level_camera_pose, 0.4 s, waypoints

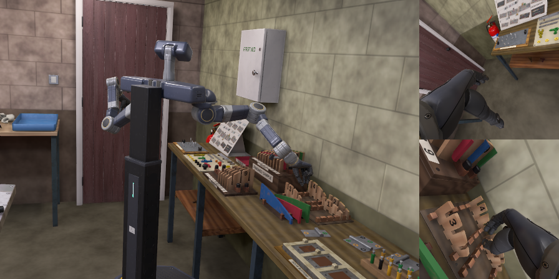R 516 590 1822, 34 93 -10, 70 -18 70, 17, tips 15 31 124, 24 63 126, 6 62 125, -10 40 66, -22 39 60. L -535 421 2523, 0 100 -1, -44 -1 -90, 96, tips 15 12 123, 21 -106 124, 4 -106 125, -13 -107 122, -28 -104 102. Base. Camera 710, 2 22 98, 100 -7 0
R629648705534593490570482570017t500500500i500500500m500500500r500500500l500500500 L366605881500600499456499410096t500500500i500500500m500500500r500500500l500500500 B500500500

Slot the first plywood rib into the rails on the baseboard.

R657656682530592474592479533017i500501500
